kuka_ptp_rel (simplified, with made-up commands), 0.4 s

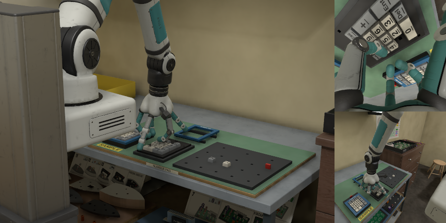R joints -20 43 110 15 25 -90, 516 193 44, -1 12 -99, -9 99 12, 23, tips 0 -22 137, 113 -37 129, 11 14 132, -11 15 133, -112 -37 130. Torso joints 742. Base. Camera -659 -990 640, 69 66 -29, 69 -72 0

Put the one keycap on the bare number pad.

PTP_REL {A1 5.50, A2 -3.97, A3 4.26, A4 -4.40, A5 -1.73, A6 17.18}
GRIP(20.7)
SET_thumb({thumb_x 0.0, thumb_y 6.3, thumb_z -6.5})
